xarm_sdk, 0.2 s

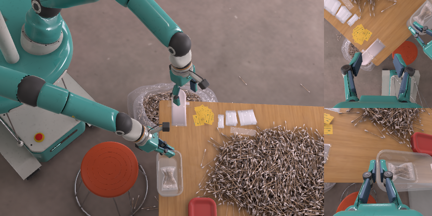R 737 171 61, 63 42 -66, 71 -65 26, 7. L 653 313 194, 31 -1 -95, -3 -100 0, 70. Camera 966 -267 1394, -25 36 -90, 70 70 9
right.set_servo_cartesian([737.1, 171.3, 61.3, 158.2, -45.0, 63.2])
right.set_gripper_position(64)
left.set_servo_cartesian([653.4, 313.0, 194.0, -179.9, -17.8, -1.9])
left.set_gripper_position(620)

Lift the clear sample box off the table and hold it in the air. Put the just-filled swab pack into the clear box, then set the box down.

right.set_servo_cartesian([737.7, 170.9, 53.5, 157.9, -45.0, 63.4])
right.set_gripper_position(0)
left.set_servo_cartesian([653.4, 312.9, 194.0, -179.9, -17.9, -1.9])
